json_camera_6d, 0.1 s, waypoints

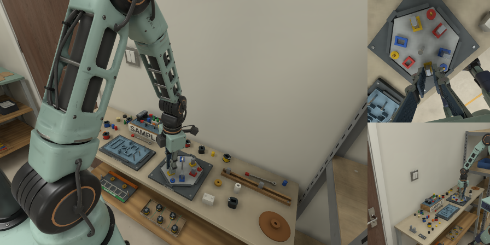R -50 172 752, -6 82 57, 50 51 -70, 18. Base. Camera 1467, 6 -82 -56
{"arm": {"position": [-0.050, 0.172, 0.752], "rotation": [0.864, -0.240, 0.442, 0.499, 0.515, -0.697], "gripper": 0.018}, "base": [0.000, 0.000, 0.000]}

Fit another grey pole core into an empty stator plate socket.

{"arm": {"position": [-0.044, 0.126, 0.719], "rotation": [0.868, -0.237, 0.437, 0.493, 0.517, -0.700], "gripper": 0.019}, "base": [0.000, 0.000, 0.000]}
